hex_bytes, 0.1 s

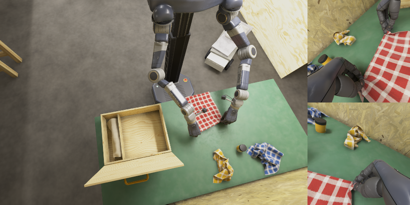R 306 1179 265, 25 97 3, 24 -3 -97, 0, tips 14 46 124, 22 53 127, 2 48 126, -13 47 122, -27 48 109. L 506 1182 358, -14 99 0, 19 3 98, 0, tips 20 -47 121, 21 -59 126, 4 -55 124, -13 -51 122, -27 -53 109. Base. Camera 2060, 0 92 39, 100 0 0

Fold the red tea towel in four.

7FC8248077D57FA7F3FFF8008008008008008008008008008008008008008008007E67C47FC8368087FBFFF800800800800800800800800800800800800800800800800800800
